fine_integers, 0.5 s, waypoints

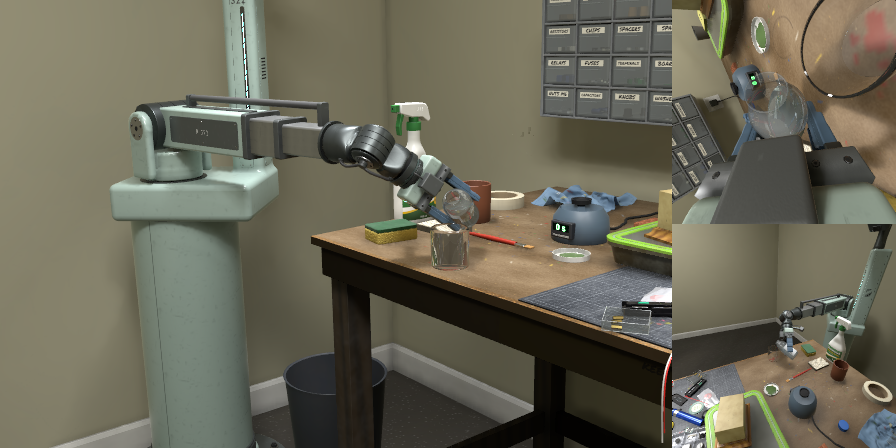R 378 709 84, -29 74 -61, 32 -53 -79, 57. Camera 1908 751 421, -96 -18 -23, -18 98 -4
37757,70864,8368,-21697,-5268,1461,5684

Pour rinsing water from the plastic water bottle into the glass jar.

37322,70930,9420,-20462,-3446,4598,5255
